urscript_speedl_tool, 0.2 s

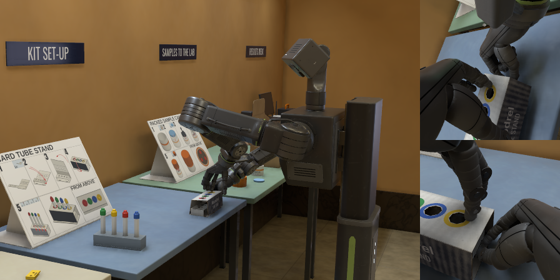R 20 591 2130, -21 80 -55, -93 0 36, 0, tips 13 29 104, 13 48 105, 5 36 63, -9 34 55, -18 33 50. L 38 531 2078, -10 98 -14, 55 -7 -83, 81, tips 12 10 103, 17 -79 106, 3 -90 105, -10 -90 102, -24 -88 86. Base. Camera 605, 0 16 99, 100 -2 0

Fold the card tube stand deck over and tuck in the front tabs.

speedl(in_tool([0.000, 0.000, 0.000, 0.00, 0.00, 0.00]), a=5) # right
rq_move(240) # right
set_thumb([0.000, 0.000, 0.000]) # right
set_index([0.000, 0.000, 0.000]) # right
set_middle([0.000, 0.000, 0.000]) # right
set_ring([0.000, 0.000, 0.000]) # right
set_little([0.000, 0.000, 0.000]) # right
speedl(in_tool([0.000, 0.000, 0.000, 0.00, 0.00, 0.00]), a=5) # left
rq_move(0) # left
set_thumb([0.000, 0.000, 0.000]) # left
set_index([0.002, -0.009, 0.000]) # left
set_middle([0.000, 0.000, 0.000]) # left
set_ring([0.000, 0.000, 0.000]) # left
set_little([0.000, 0.000, 0.000]) # left
set_base([0.000, 0.000, 0.00])
